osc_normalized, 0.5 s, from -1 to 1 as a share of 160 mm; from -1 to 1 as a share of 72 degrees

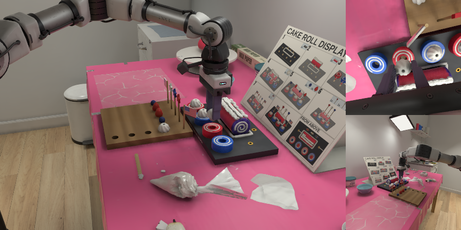R 791 -18 851, 0 0 -100, 2 100 0, 33. Base. Camera 455 -801 1280, 24 86 -46, 96 -28 -1

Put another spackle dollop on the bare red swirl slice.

[-0.003, 0.003, -0.148, 0.000, 0.000, 0.000, 0.49, 0.000, 0.000, 0.000]
